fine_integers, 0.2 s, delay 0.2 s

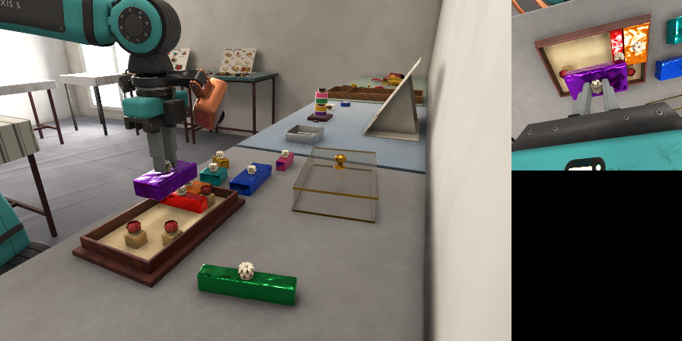R 394 154 937, 0 1 -100, -10 100 1, 21. Camera 807 -220 1137, -47 79 -38, 86 51 -1
39367,15442,93658,1527,-31333,-127,2060

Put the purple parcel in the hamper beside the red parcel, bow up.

39758,13910,91433,1072,-31364,-11,3
